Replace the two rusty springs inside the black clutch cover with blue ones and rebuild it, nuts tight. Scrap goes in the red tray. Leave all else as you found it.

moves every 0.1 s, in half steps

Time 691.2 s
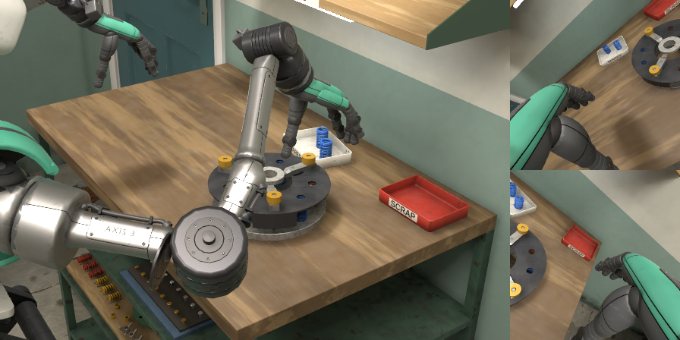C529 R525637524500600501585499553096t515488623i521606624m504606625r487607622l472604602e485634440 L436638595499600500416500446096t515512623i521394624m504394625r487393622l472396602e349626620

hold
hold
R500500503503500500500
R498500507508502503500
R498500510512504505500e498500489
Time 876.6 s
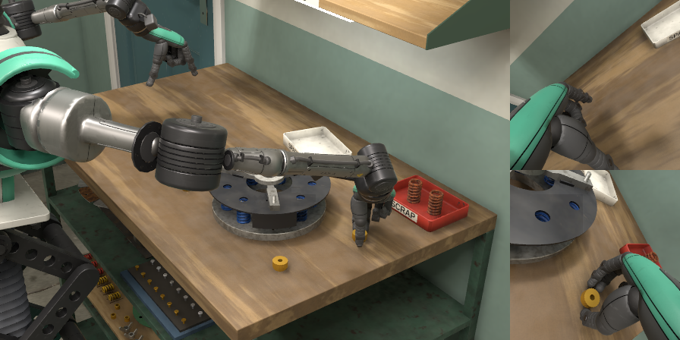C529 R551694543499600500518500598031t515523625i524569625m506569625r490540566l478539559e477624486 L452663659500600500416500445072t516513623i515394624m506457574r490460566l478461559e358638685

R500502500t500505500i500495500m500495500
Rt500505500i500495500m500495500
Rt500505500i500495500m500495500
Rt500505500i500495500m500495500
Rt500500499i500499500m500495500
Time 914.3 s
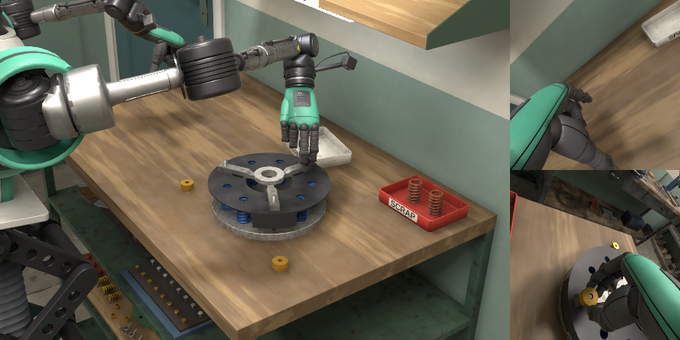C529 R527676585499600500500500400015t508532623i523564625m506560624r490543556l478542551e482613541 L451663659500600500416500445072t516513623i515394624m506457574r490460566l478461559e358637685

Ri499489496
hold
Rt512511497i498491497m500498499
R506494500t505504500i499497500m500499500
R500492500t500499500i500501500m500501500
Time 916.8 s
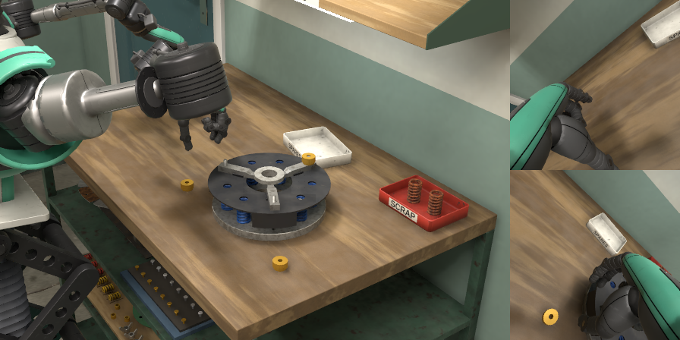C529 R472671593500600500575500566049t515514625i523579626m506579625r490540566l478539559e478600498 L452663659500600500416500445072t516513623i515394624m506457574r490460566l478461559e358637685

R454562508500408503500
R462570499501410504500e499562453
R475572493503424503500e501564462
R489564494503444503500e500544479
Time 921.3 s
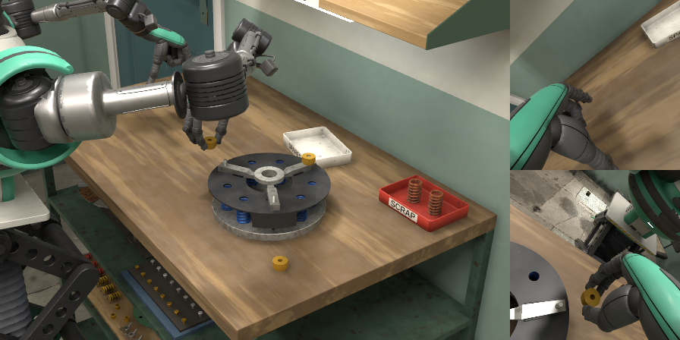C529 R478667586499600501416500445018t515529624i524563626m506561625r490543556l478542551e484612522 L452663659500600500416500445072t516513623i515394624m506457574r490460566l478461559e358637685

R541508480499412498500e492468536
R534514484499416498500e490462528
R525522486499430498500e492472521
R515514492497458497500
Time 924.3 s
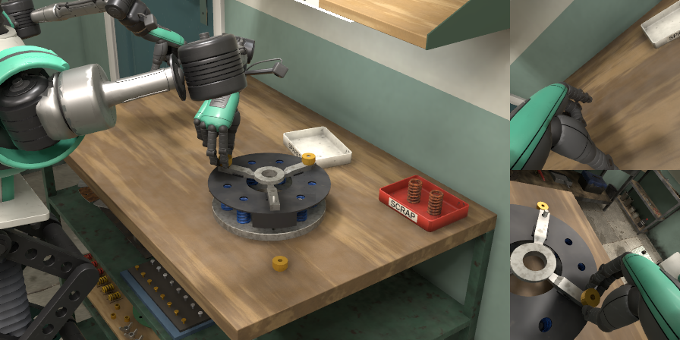C529 R485675582500600499462500407018t515528624i523563626m506561625r490543556l478542551e483607528 L452663659500600500416500445072t516513623i515394624m506457574r490460566l478461559e358637685

R499502498500536500500e502504493
R499502498502554499500
R499504498502584499500e505508469
R497504500502610499500
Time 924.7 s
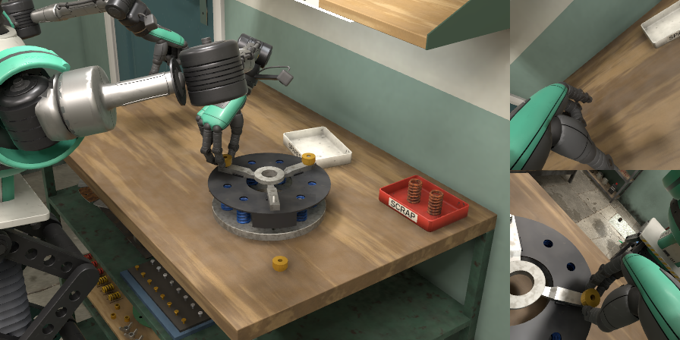C529 R485675582501600500426500433018t514528625i523562626m506560625r490543556l478542551e484608525 L452663659500600500416500445072t516513623i515394624m506457574r490460566l478461559e358637685

R499504498500624500500e504510435
R499504498500626500500
R497504497499628498500e491504399
R496504498499628498500
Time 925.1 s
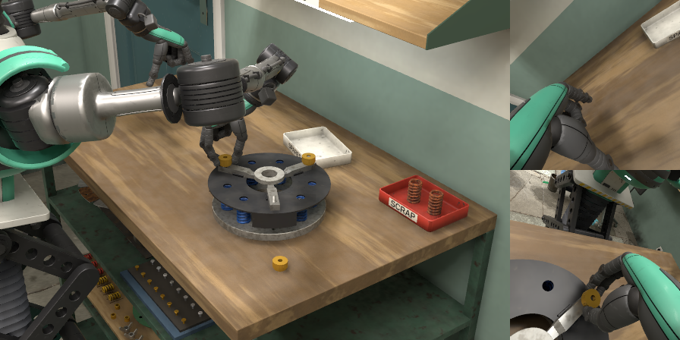C529 R485675582501600499401501513018t513528625i523561626m506560625r490543556l478542551e483610510 L452663659500600500416500445072t516513623i515394624m506457574r490460566l478461559e358637685

R496504498500628500500i498486494m501496498e475504386
R496506498502628499500
R496506498502626499500
R495506497500622500500
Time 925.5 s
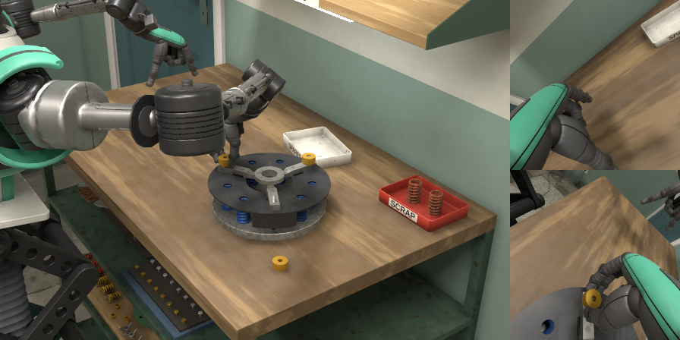C529 R485675582501600499446501584018t511528624i523560625m507561625r490543556l478542551e477611488 L452663659500600500416500445072t516513623i515394624m506457574r490460566l478461559e358637685

R496504498500610500500t508522494m499494499
R496504498500598500500
R493506498500590500500t510521494e477518462
R493506498500588500500e488528474
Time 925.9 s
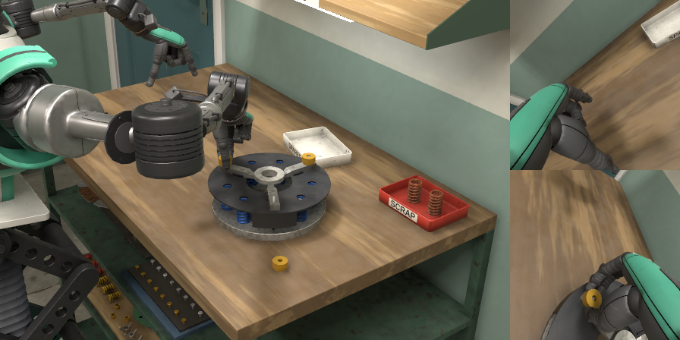C529 R486675582500600500510500599018t511528624i523561625m506562626r490543556l478542551e470613477 L452663659500600500416500445072t516513623i515394624m506457574r490460566l478461559e358637685

R493506498499588498500e495530488 Le503504500
R493504498499590498500t511521493m500493497
R493504498499598498500
R494504500499604498500
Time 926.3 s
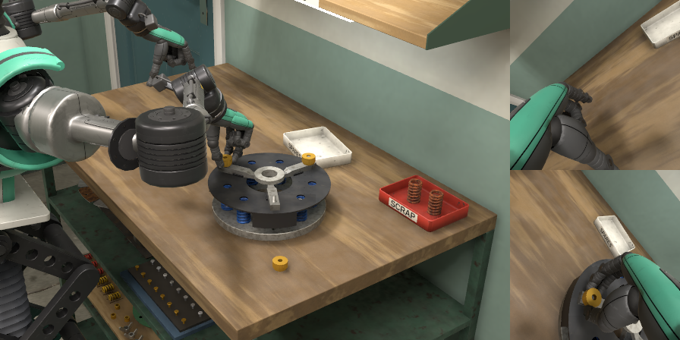C529 R486675582500600500568500574018t513529624i524563625m506563626r490543556l478542551e471616477 L452663659500600500416500445072t516513623i515394624m506457574r490460566l478461559e359637685

R494504500499612498500
R494504500497620497500t508519494i497483494m500492497
R496504501497626497500e549470635
R496502501497628497500
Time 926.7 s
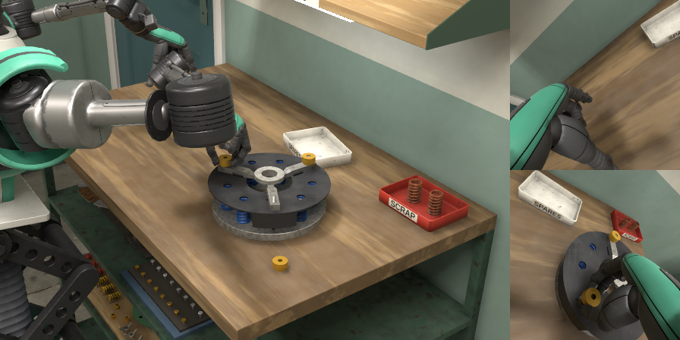C529 R486675582499600501600501500018t516529624i523563625m506562625r490543556l478542551e480611497 L452663659500600500416500445072t516513623i515394624m506457574r490460566l478461559e358637685

R496500501497628497500t505519494e524480633
R494498502497626497500e504454626 Le500504500
R497494503496626498500e485426614
R498490501497626497500t503519494e477430595
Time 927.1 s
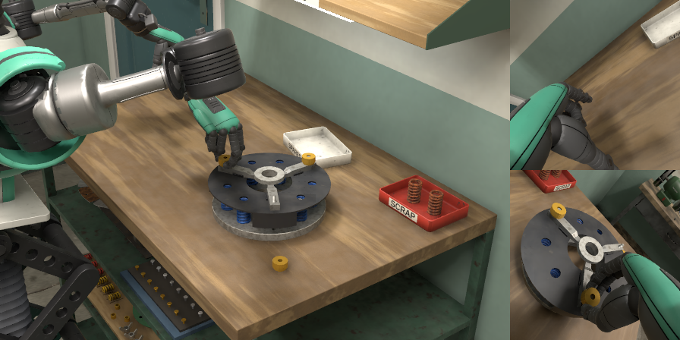C529 R485675582499600500565500424018t517529624i523563626m506561625r490543556l478542551e482603520 L452663659500600500416500445072t516513623i515394624m506457574r490460566l478461559e358638685

R498490501499594498500e479452561
R498490501499546498500
R500492500500512500500
Rt502520494m500494498
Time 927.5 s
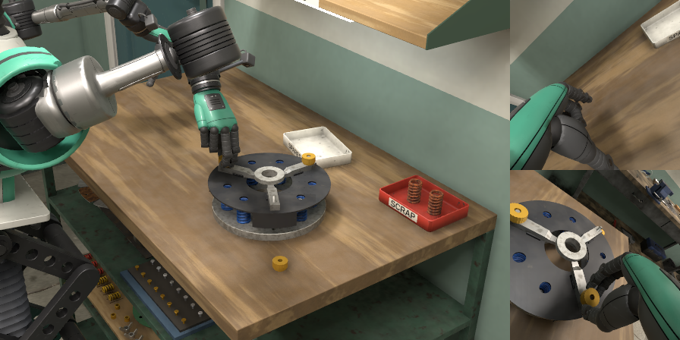C529 R485675582500600500538500408018t517528624i523563626m506561625r490543556l478542551e480597528 L452663659500600500416500445072t516513623i515394624m506457574r490460566l478461559e359638685

hold
Rt501513497i499489497m500497499
R498494501500496500500t501503499i500497499m500499499
R498494501500490500500t500499500i500501500m500501500
R498496501502482499500t500499500i499501500m500501500
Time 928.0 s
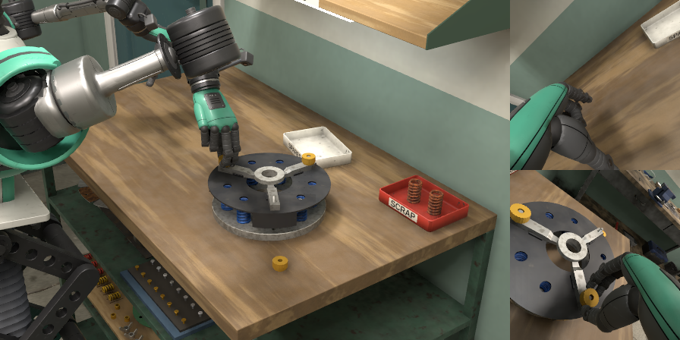C529 R485674582500600500542500409021t516527625i523565626m506562626r490543556l478542551e480597528 L452663659500600500416500445072t516513623i515394624m506457574r490460566l478461559e358638685

R500498500500468500500t500498500i499501500m500502500
R500500500500432500500t500497500i500502500m500502500
R500500500501400502500t500494500i500506499m500509499r500499502l500499501e496484447
R499500498501384502500t499495500i501507499m500510499r500497503l501497503
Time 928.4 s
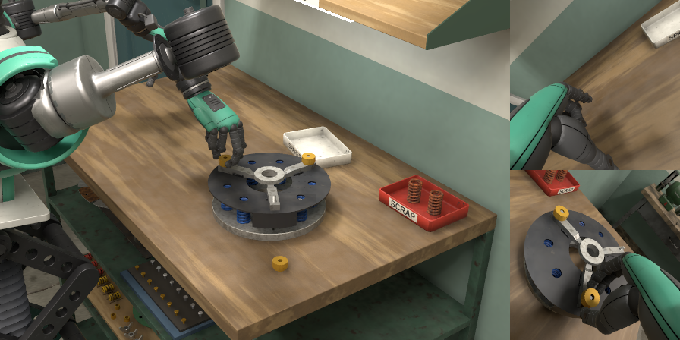C529 R485674582500600500581500442031t516523625i523569626m506568625r490542557l478541551e480595522 L452663659500600500416500445072t516513623i515394624m506457574r490460566l478461559e358638685

R499500498500382503500t499497499i501505499r500498506l500499504
R497502500500380503500t499500500i501501500m501502500r500499504l500499503
R497502500500380503500r500500503l501499506e494562365
R497502500503380503500r500500502e481584357
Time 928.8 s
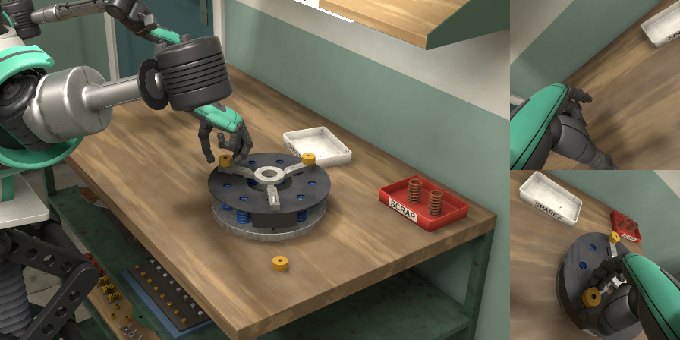C529 R485674582500600499598501521035t515522625i524572625m507572625r490540562l479539557e478599501 L452663659500600500416500445072t516513623i515394624m506457574r490460566l478461559e358637685

R499504498503382503500r500500502e468588360
R499500498503388503500r500500502
R500500497501394502500r500500502
R500502500503402503500r500500502
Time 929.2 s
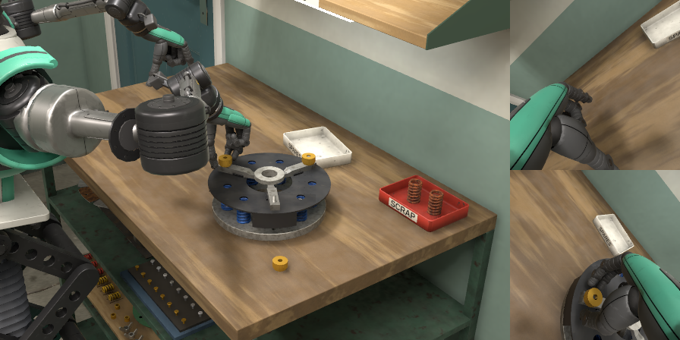C529 R485674582501600499556501583035t515522625i524572625m507572625r490540565l479539559e471612479 L452663659500600500416500445072t516513623i515394624m506457574r490460566l478461559e358637685

R501502502503408503500r500500502
R503500500503410503500
R502500499503410503500
R500500500503408503500e517516522 Le498500501
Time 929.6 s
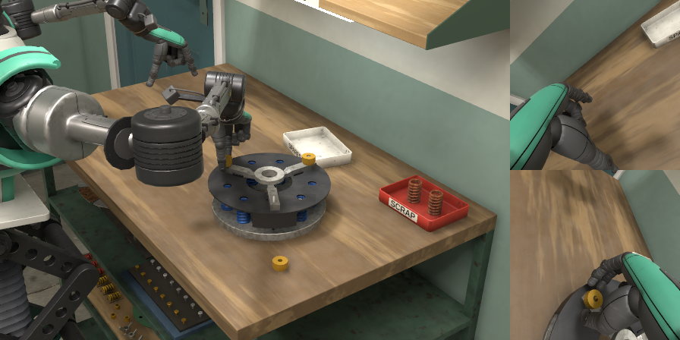C529 R485674582501600499497501600035t515522625i524572625m507572625r490540566l479539559e470615476 L452663659500600500416500445072t516513623i515394624m506457574r490460566l478461559e358637685

R500498500501402504500
R500500500500390503500
R501498502501382502500
R501498502503378503500
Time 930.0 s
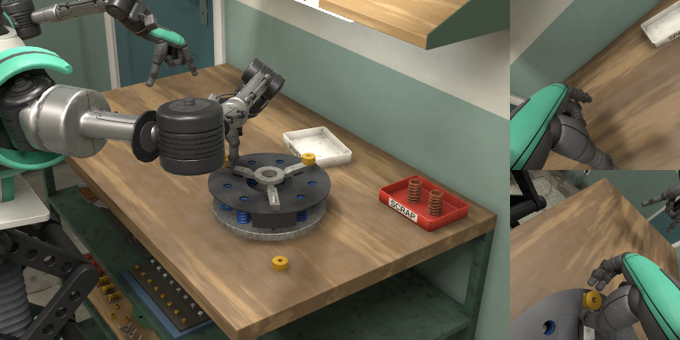C529 R485674582500600500429501570035t515522625i524572625m507572625r490540566l479539559e477617487 L452663659500600500416500445072t516513623i515394624m506457574r490460566l478461559e358637685

R501498502503380503500
R500498500501380502500
R500500500500380500500e524494607
R502500499497380500500e514484602
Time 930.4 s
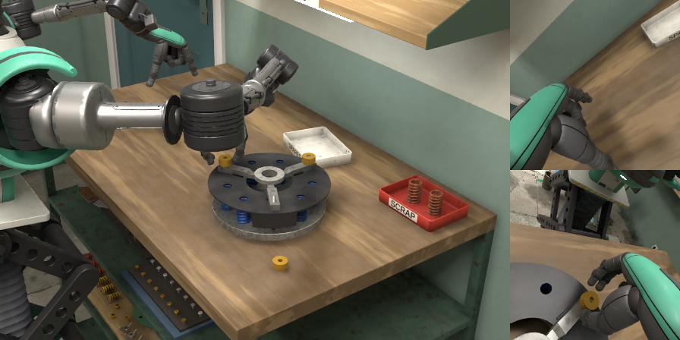C529 R485674582500600501400500495035t515522625i524572625m507572625r490540566l479539559e484618506 L452663659500600500416500445072t516513623i515394624m506457574r490460566l478461559e358637685

R502500499497380500500
R502500499499380498500e502486581
R502502499500380500500e495468571
R502502499499380498500e490454559
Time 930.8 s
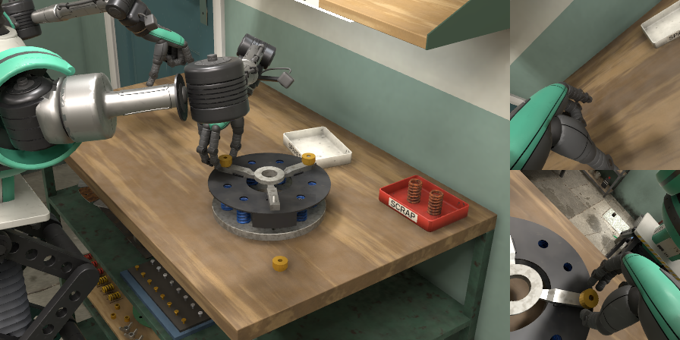C529 R485675582499600501436500423035t515522625i524572625m507572625r490540566l479539559e485614523 L452663659500600500416500445072t516513623i515394624m506457574r490460566l478461559e358637685

R502500499499408498500e489454536
R502500499499452498500
hold
hold
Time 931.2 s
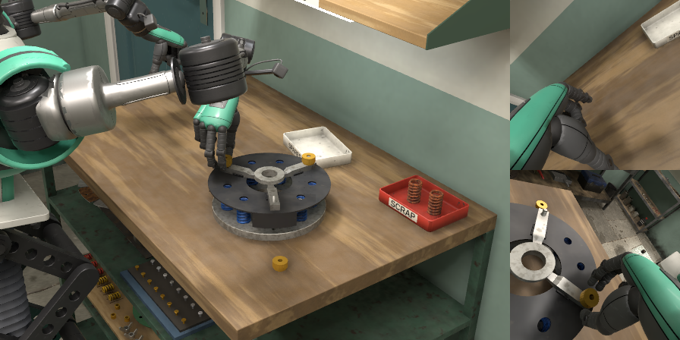C529 R485675582500600500463500407035t515522625i524572625m507572625r490540566l479539559e484609528 L452663659500600500416500445072t516513623i515394624m506457574r490460566l478461559e358637685

hold
hold
Rt500501500
Rt500506500i500495500m500495500
R502500499500502500500
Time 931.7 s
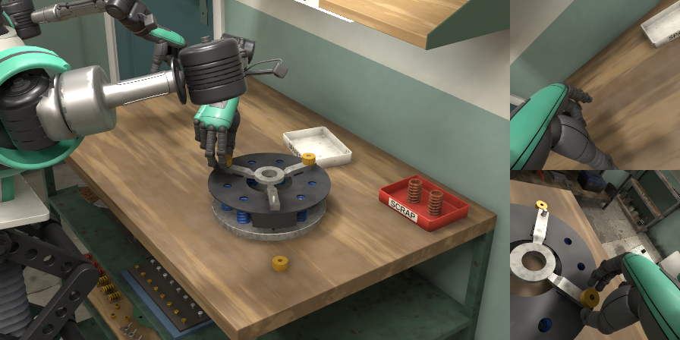C529 R485675582500600500463500407030t515525625i524569625m507570625r490540566l479539559e484609528 L452663659500600500416500445072t516513623i515394624m506457574r490460566l478461559e358637685

R503500500t500506500i500495500m500495500
R503500500500502500500t500502500i500495500m500495500
R500498500500502500500t500500499i500495500m500495500
R499498498500504500500i500495500m500495500
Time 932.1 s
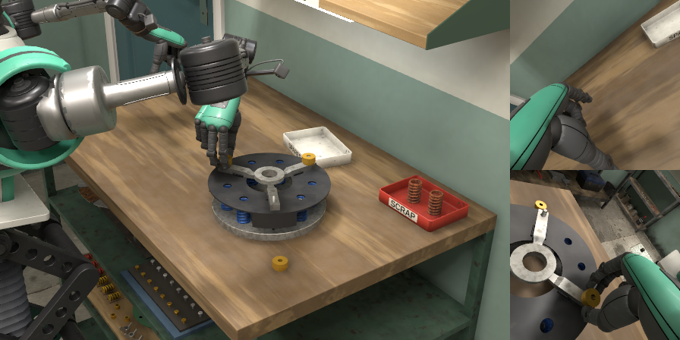C529 R485675582500600500461500408023t515527624i524564626m507564625r490540566l479539559e484609528 L452663659500600500416500445072t516513623i515394624m506457574r490460566l478461559e358637685

R500498500500504500500t500502500i499499500m499500500
R500500500500508500500t501509499i499497499m500499499r500500499
R500500500500516500500t502515497i499495498m500496498r500500497l500500498
R500500500500530500500t502517495i499492497m500493497l501500497
